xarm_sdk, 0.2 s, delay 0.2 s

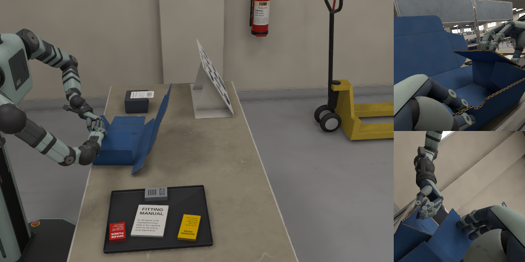R 432 -130 97, 2 63 -77, 3 77 63, 67, tips 13 1 105, 18 79 106, 3 82 106, -11 79 102. L 378 16 57, 9 -73 -67, -93 17 -32, 0, tips 13 -33 104, 18 -42 105, 7 -43 104, -10 -42 100. Base. Camera 864 -1530 975, -3 86 -50, 100 2 -1
right.set_servo_cartesian([432.5, -129.6, 97.3, 140.6, -0.1, 177.8])
right.set_gripper_position(710)
right.move_thumb(12.6, 0.6, 104.9)
right.move_index(17.8, 79.3, 105.6)
right.move_middle(3.1, 81.7, 105.6)
right.move_ring(-10.6, 79.2, 101.8)
left.set_servo_cartesian([378.0, 15.7, 56.5, -154.8, -42.0, -118.1])
left.set_gripper_position(0)
left.move_thumb(13.2, -32.8, 103.8)
left.move_index(18.0, -42.2, 105.3)
left.move_middle(7.1, -43.2, 103.9)
left.move_ring(-10.2, -41.7, 100.4)
base.move(0.0, 0.0, 0.0)

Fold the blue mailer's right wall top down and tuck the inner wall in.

right.set_servo_cartesian([434.8, -184.7, 118.8, 146.4, -0.3, 178.6])
right.set_gripper_position(659)
right.move_thumb(12.2, 0.4, 104.6)
right.move_index(17.5, 79.0, 105.2)
right.move_middle(3.1, 79.0, 105.5)
right.move_ring(-10.6, 78.6, 101.8)
left.set_servo_cartesian([378.3, 13.3, 48.7, -155.6, -41.4, -117.6])
left.move_thumb(18.8, -70.4, 78.3)
left.move_index(15.0, -18.7, 91.2)
left.move_middle(4.1, -33.2, 97.8)
left.move_ring(-9.2, -37.7, 98.4)
